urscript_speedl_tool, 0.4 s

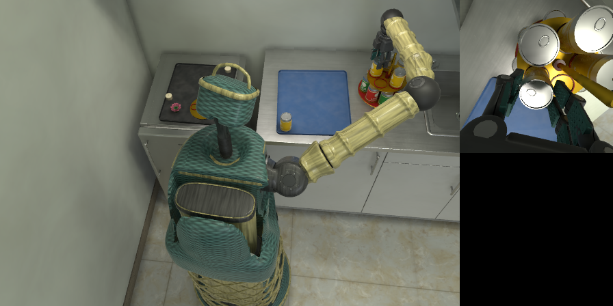R 583 1407 1402, 0 100 0, 23 0 -97, 51. Base. Camera 1602, -6 83 55, 100 8 0

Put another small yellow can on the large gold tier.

speedl(in_tool([0.000, 0.000, 0.000, -0.01, 0.00, 0.00]), a=5)
rq_move(110)
set_base([0.000, 0.000, 0.000])
